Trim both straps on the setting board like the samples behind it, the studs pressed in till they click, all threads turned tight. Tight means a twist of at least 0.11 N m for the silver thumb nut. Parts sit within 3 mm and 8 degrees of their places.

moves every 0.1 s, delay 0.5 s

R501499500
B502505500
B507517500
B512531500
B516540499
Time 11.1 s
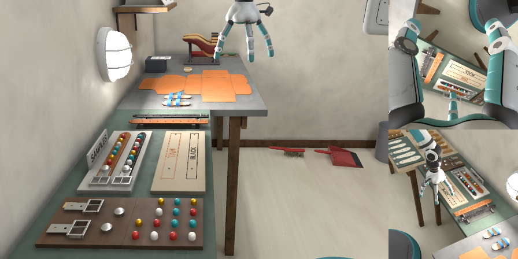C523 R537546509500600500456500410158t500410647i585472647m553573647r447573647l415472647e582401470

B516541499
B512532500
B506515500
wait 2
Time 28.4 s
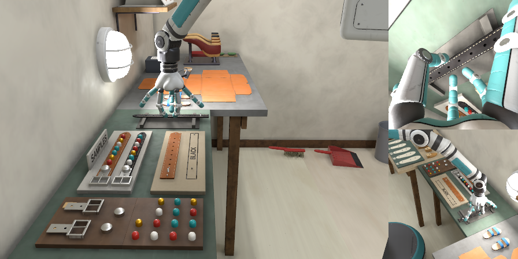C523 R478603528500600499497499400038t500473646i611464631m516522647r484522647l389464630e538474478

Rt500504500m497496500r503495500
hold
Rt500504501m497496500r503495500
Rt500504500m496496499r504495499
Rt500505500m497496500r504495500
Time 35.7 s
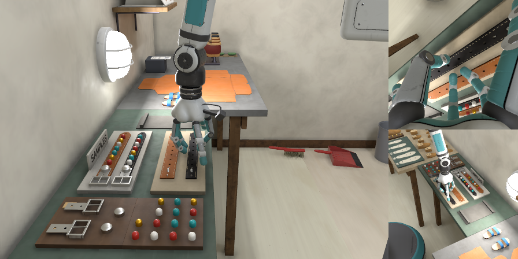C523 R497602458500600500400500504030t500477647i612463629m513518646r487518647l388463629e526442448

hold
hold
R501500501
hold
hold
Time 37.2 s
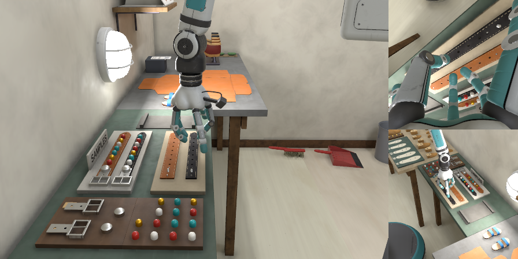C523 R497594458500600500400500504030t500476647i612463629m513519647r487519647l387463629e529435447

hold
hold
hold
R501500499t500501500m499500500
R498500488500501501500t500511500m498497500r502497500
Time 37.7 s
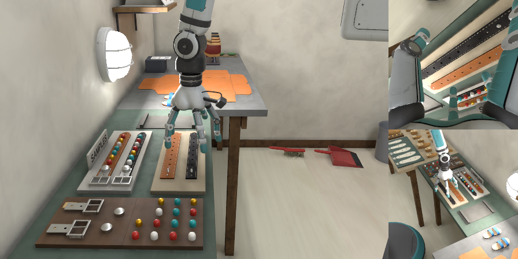C523 R497594458500600500400500504145t500419650i612463629m547565650r453565650l387463629e529435447

R494500474500503501500t500513500m496494500r504494500
R491501462500506500500t500512500m494492500r506492500
R490501455500508500500t500508500m494491500r506492500
R489501452500509500500t500505500m494491500r506492500
R488501451499510500500t500504500m494491500r506491500
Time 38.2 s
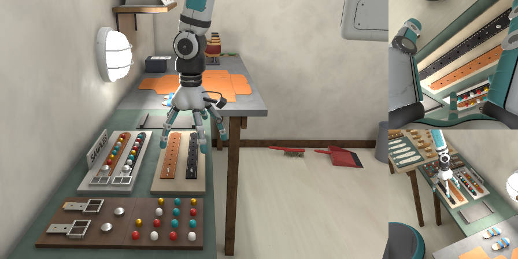C523 R497594458500600500400500504158t500411646i612463629m552572647r447572647l387463629e529435447

R488502451499510500500t500504500m493491500r506491500
R489502451499510500500t500505500m493491500r506491500
R489501451499510500500t500506500m493491500r506491500
R489501452499510501500t500507500m493491500r507491500
R488501452500510501500t500508500m493491500r507491500
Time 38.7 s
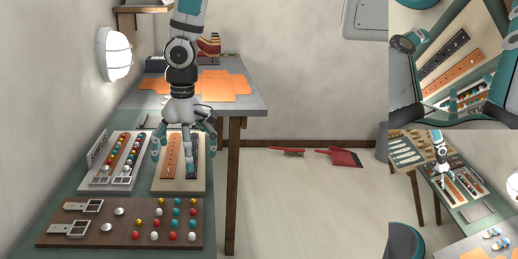C523 R492595435500600501402500517132t500427647i612463629m544560647r456561647l387463629e525436433

R489501452500510500500t500508500m493490500r507491500
R490501457499507500500t500508500m493490500r507491500
R492501465499504500500t500508500m493490496r507491498
R495499480t500508500m493490492r507490494
R500499494t500509500m493491489r507490490
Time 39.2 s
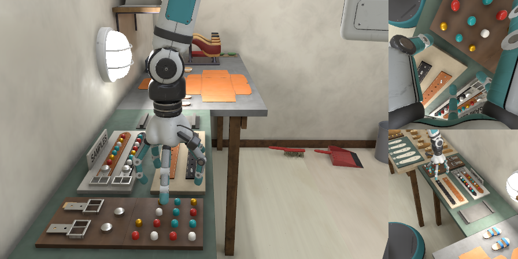C523 R485597409500600500407500536105t500435647i612463629m534547647r465548647l387463629e523439414

Rt500510498m494491489r506491488
Rt500511495m494492493r506492491
Rt500512491m494491496r506492495
Rt500510490m494492499r506491498
Rt500510490m497495499r506492499
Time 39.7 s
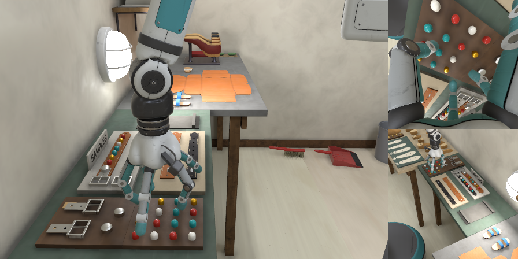C523 R481597391500600500411500545073t500448647i612463629m523532642r476534644l387463629e524443401

Rt500510494m497496500r503496500
Rt500509497m497497500r503496500
Rt500507499m498497500
Rt500506500
Rt500505500
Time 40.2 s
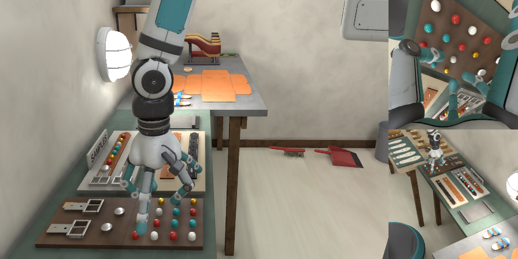C523 R481598391500600500410500545041t500465637i612463629m514519633r485521633l387463629e524443401

Rt500503500
R501500500t500502498i499500501m498497498r502497498l501500501
R501502500t500501500i501500500m499500500r501500500l500500501
R501503500t500501499m499499499r501499499
R501502501t500505498i497501503m498497498r503497498l503501503
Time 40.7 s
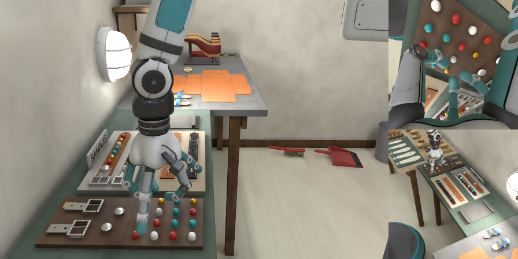C523 R481598391500600500410500545025t500477633i612463629m511516633r488516633l387463629e524443401

R500502501t500501501i499500500m501501501r499501501l500501500
R500502500r499501501l499500499
R501503500
R501503500i502500499l499499499
R501508501i500500501
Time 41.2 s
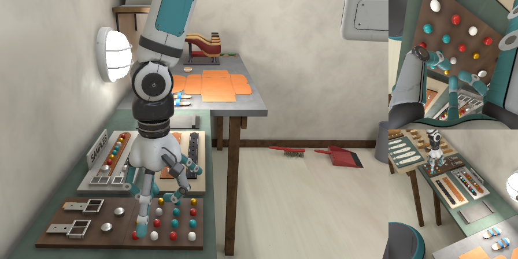C523 R481599391500600500410500545021t500480632i613463629m510514632r490515632l387463629e524444401

R501514501i500500501
R502516500i499500501
R501512500
R501508500
R501507501
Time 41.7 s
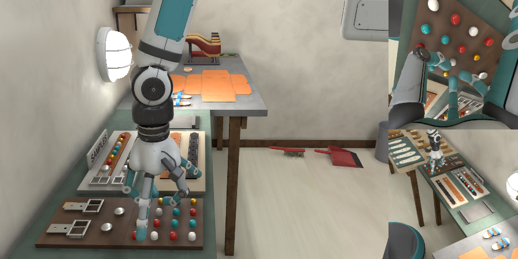C523 R480601391500600500410500545021t500481633i613463628m511515633r489515633l387463629e523445401

R501504500
hold
hold
Rt500501500m500499500
Rt500504500m498497500r503497500
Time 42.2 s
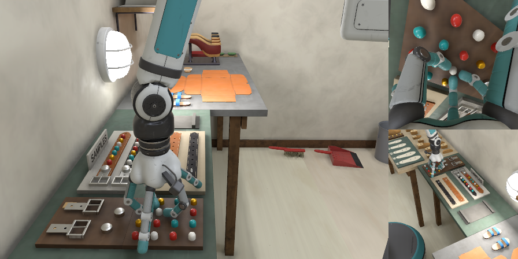C523 R481608391500600500410500545022t500481633i612463630m511515633r489515633l387463629e521452401

Rt500505500m497496500r503496500
hold
R502500501t500504500m497496500r503496500
Rt500504500m497496500r501498500
Rt500499500m499498500r499500500
Rt500501498m499499498r501499498l501501501
R502500501500501500500t500504497i497501502m498498497r503497497l505502505
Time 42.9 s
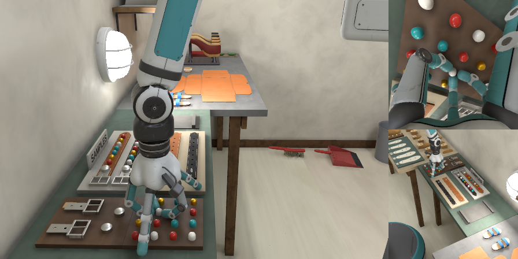C523 R480609391500600500410500545014t500485632i612463630m509512632r491512632l387463629e521453401

Rt500506495i494502505m497497496r504495496l506502505
Rt500506496i492503507l506502505
R501496500t500505497i494502505m497496497l506502505
R501493500i496501503l506502505
R501487501l506502505
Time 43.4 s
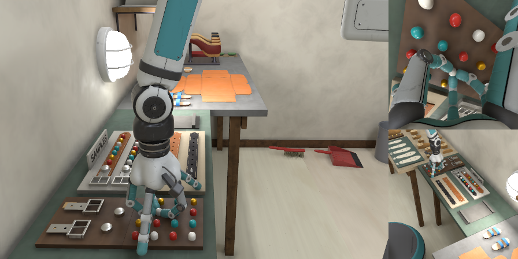C523 R480609391500600500411500545011t500486632i612463630m507510632r492511632l388464629e521453401

R501482504i498501501l506502505
R502481509500499500500l506502504
R502483515500497500500i498501501l506502504
R502487523500496500500i496501503
R502492530500495500500i495502503l505501503
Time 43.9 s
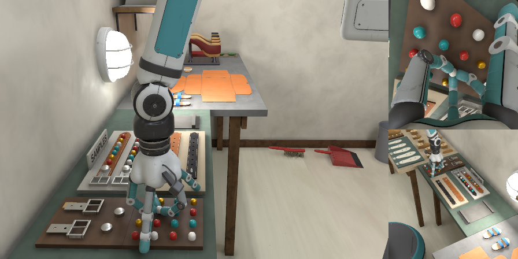C523 R481606391500600500411500545009t500487632i601467639m507510632r493510632l395466636e522450401

R503497538500494500500i496501502l505501503
R504498546500492500500i500500499
R505499552500491500500i499500500
R504499555500491500500i497501502l502501501
R504499556501491500500i495502503
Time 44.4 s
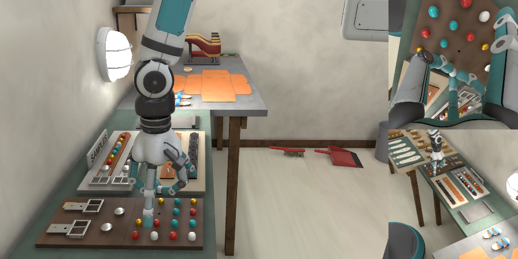C523 R481599399500600500409500541009t500487632i598468641m507510632r493510632l402468641e523444405

R504499555501490500500
R504499554500490500500
R504499555500491499500l501500500
R504500554501491498500
R504500552501491498500i499500500l502500501
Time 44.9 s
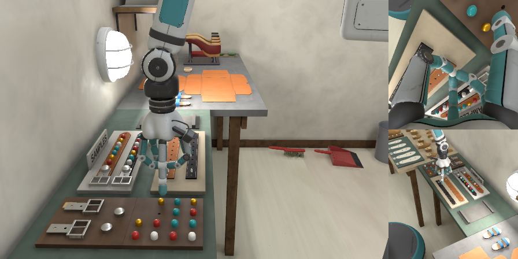C523 R482599425500600499404500527009t500487632i594469643m507510632r493510632l407470644e522442422

R503502544500493498500l503501501
R502505534500496498500
R502510521501498498500
R501512511501499498500
R502509504
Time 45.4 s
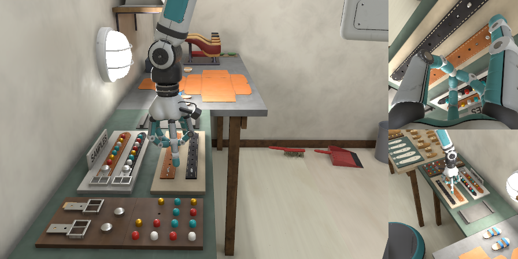C523 R483599454502600500400502509009t500487632i591471645m507510632r493510632l408470644e524444442

R501503502
hold
hold
hold
hold
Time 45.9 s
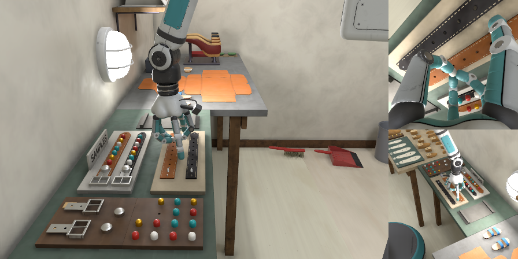C523 R484604468506600500400506503009t500487632i590471645m507510632r493510632l411471645e525450451

hold
R501498499
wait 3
R501501500i499500500m498497498r502496498
R501502500t500503498m499498499r501497499
R501502500m499499499r501498499l499500500
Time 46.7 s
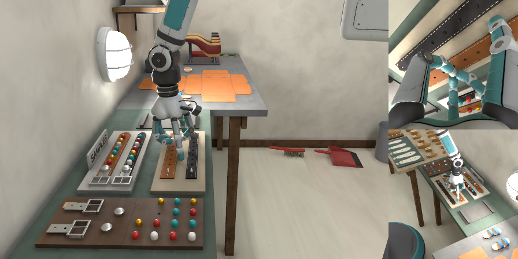C523 R484604468506600500400506503009t500487632i590471645m507510632r493510632l411471645e525451451

R501501500t500502498i502499499m499499499l497499499
R501502500t500502499i505499498l495499498
R501502500t500501499i507498497r501498499l494498497
R501502500i507498496l494498496
R501501501i506498497m500499500l494498496
R501502501i505498497r501499499l495498497
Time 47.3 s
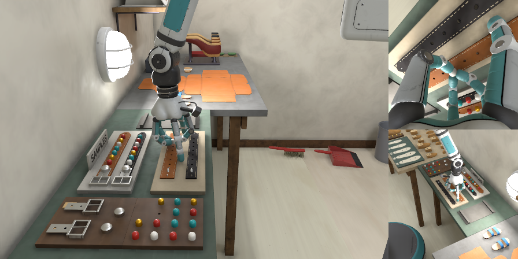C523 R484605467506600500400506503010t500487632i589471645m507510632r492511632l411471645e524452451

R501502500i504499497l495498497
Ri503499498
Ri503499498l497499498
Rm499500499
hold
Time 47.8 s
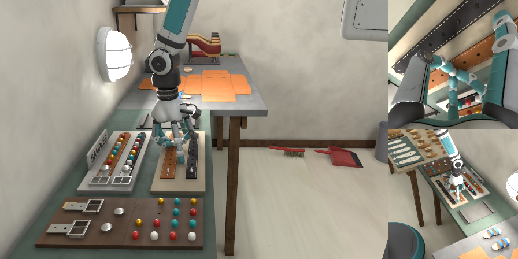C523 R484606467506600500400506503011t500486632i597469641m507510632r492511633l404469641e524453451

Rt500501499
Rt500501500m500499500r500499500
Rt500499500m501500500r500501500l501500500
hold
Rt500499500m501501500r499501500
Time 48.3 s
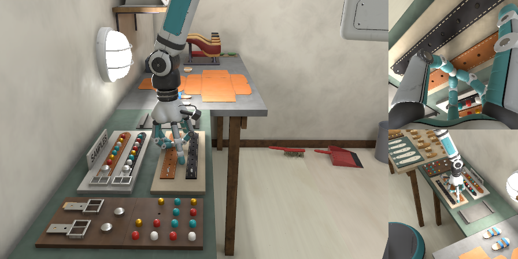C523 R483607467506600500400506503011t500486632i602467638m508510633r492511632l398467638e524454451

Rt500499500m501502500r499501500
Rt500496500m502503500r498503500
Rm502503500r498503500
Ri504499497m502503500r498503500l496499497
Ri507498494l492498494
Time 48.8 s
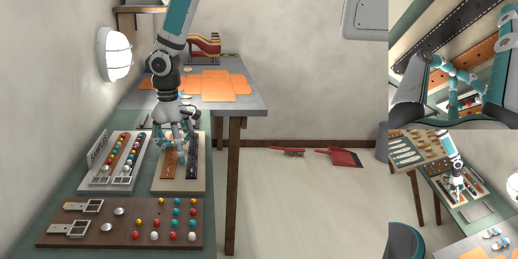C523 R483607467506600500400506503012t500485632i602467638m508511632r492512633l399467638e524454451

Ri507498494l492498494
Rl494498496
Rl498499499
Rl499500500
hold
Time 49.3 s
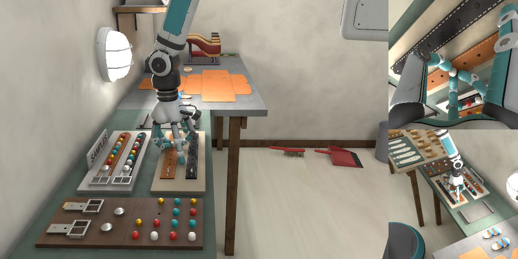C523 R483607467506600500400506503020t500482632i603467637m510514632r490514632l398467637e524454451

hold
R501498501
R502494501500500501500
R502489500500500502500i501499499l499499499
R501485499500500503500i502499499l498499498
R501483497500500503500l498499498
R501484490500498503500i502499499
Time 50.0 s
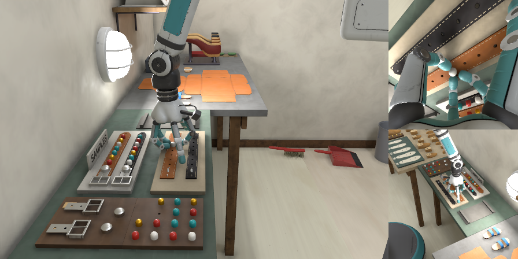C523 R483607467506600500400506503022t500481632i609465632m511515632r489515633l390464632e524454451

R500486482500496503500l498499498
R499491473500492502500
R499495465500488500500i501500499
R499498456499485500500i502500498l499500499
R499499450499483500500
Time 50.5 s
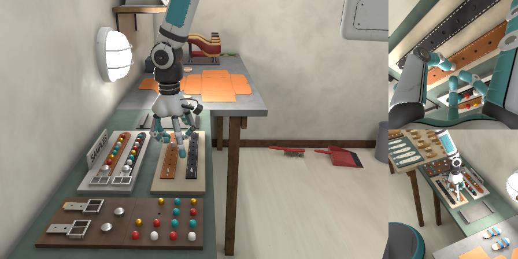C523 R484601467503600500400503503022t500481632i612464630m511515632r489515633l389464631e525448451

R499499447500482500500
R498498447500481500500i503499497
R498499447500481500500
R499499447499481500500
R499499447499482500500
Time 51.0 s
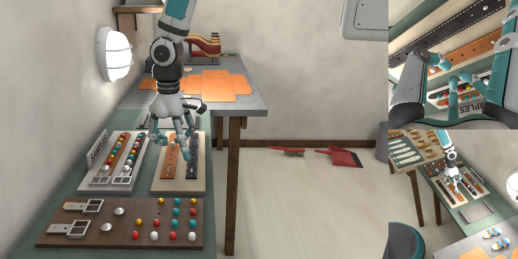C523 R483597451500600500401500486022t500481632i611464631m511515632r489515633l387463629e524442441

R498499448499483500500
R499499453500486500500
R499499461500491501500
R500499478499496501500
R501499493499499500500
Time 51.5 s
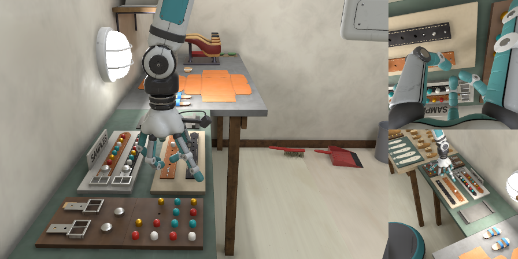C523 R482597422500600500412500452022t500481632i611464631m511515632r489515633l389464631e522441421

hold
hold
R501510501
R501521502
R501523502
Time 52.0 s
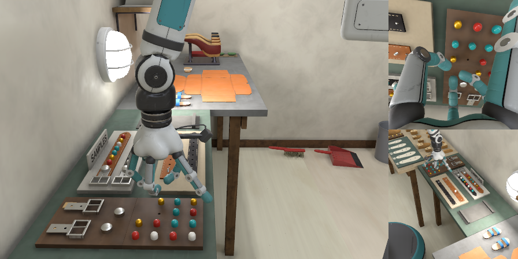C523 R481597399500600500424500435022t500481632i611464631m511515632r489515633l389464631e523442407

R501518501
R501512500
R502508500
R501504500
hold
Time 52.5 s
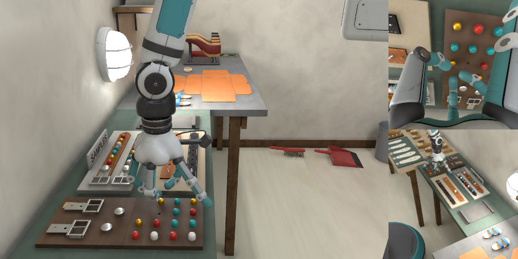C523 R481602400500600500424500435022t500481632i611464631m511515632r489515633l389464631e522446407

hold
Rt500501501i501499498m499499501r501499501
Rt500504500m497497500r502496500
hold
Rt500505500m497496500r503496500
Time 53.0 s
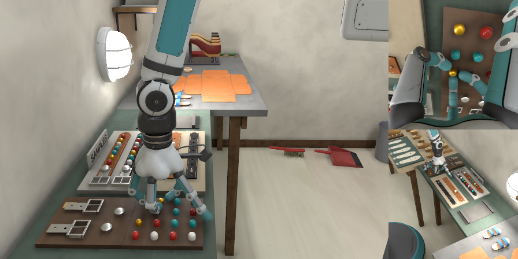C523 R481609400500600500424500435021t500481632i611464631m511515632r489515632l389464631e520452406

Rt500504500m497496500r503496500
Rt500502501i504499496
Rt500500499m500500499r500500499
Rt500503498i503499497m499498498r501498498l500500499
Rt500505496i500501500m498497496r503497496l503501503
Rt500506496i496501503m497496497r503496497l506502505
